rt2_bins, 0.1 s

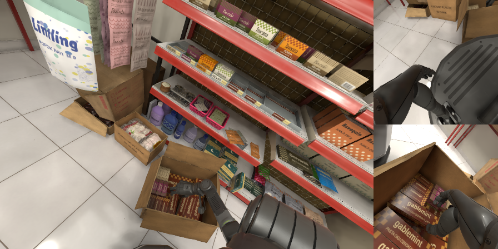R 274 -416 198, 2 -3 -100, 81 58 0, 55, tips 15 12 124, 24 82 125, 6 82 125, -10 40 66, -22 39 59. L 170 131 304, -35 -13 -93, -91 28 31, 96, tips 15 12 123, 21 -106 124, 4 -106 125, -13 -107 122, -28 -104 102. Base. Head -48 29. Camera 285 -69 1049, 30 -65 -70, -66 -67 34

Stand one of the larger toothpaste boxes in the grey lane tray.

0 128 128 120 128 128 128 109 128 128 128 128 128 128 128 128 128 128 128 128 128 128 128 128 128 128 128 128 128 0 128 128 128 128 128 128 128 128 128 128 128 128 128 128 128 128 128 128 128 128
